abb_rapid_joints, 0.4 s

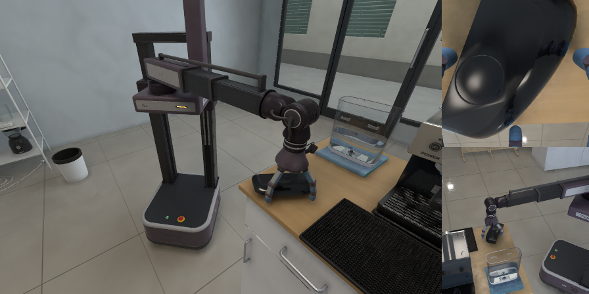R joints -49 156 193 0 -90 38, 564 599 27, 0 0 -100, 98 20 0, 134, tips 0 -76 147, 65 38 147, -65 38 147. Torso joints 693. Camera 1079 489 482, -84 -15 -52, -17 99 -2
MoveAbsJ [-49.3,156.2,193.3,0.2,-90.0,37.5], vmax, fine, tool0;
g_MoveTo 134.5;
Set_thumb [0.0,-75.5,146.9];
Set_index [65.0,37.6,147.1];
Set_middle [-65.0,37.6,147.1];
Set_torso [692.9];

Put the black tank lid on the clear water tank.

g_MoveTo 119.4;
Set_thumb [0.0,-68.4,147.0];
Set_index [58.0,33.1,147.1];
Set_middle [-58.0,33.1,147.1];
